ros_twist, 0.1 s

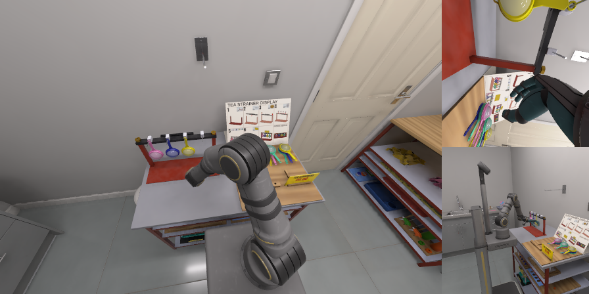R 482 74 969, 23 -79 -57, 96 9 27, 28, tips 13 19 105, 18 60 106, 3 59 105. Base. Head -8 47. Camera 18 148 1554, 67 -10 -73, -14 -99 0

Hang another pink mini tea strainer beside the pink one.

twist: {linear: {x: 0.049, y: -0.221, z: 0.017}, angular: {x: 0.81, y: -0.29, z: -1.03}}
gripper: {position: 0.028}
thumb: {thumb_x: 0.000, thumb_y: 0.000, thumb_z: 0.000}
index: {index_x: 0.000, index_y: 0.000, index_z: 0.000}
middle: {middle_x: 0.000, middle_y: 0.000, middle_z: 0.000}
cmd_vel: {linear: {x: 0.000, y: 0.000}, angular: {z: 0.00}}
head: {pan: 0.00, tilt: 0.00}
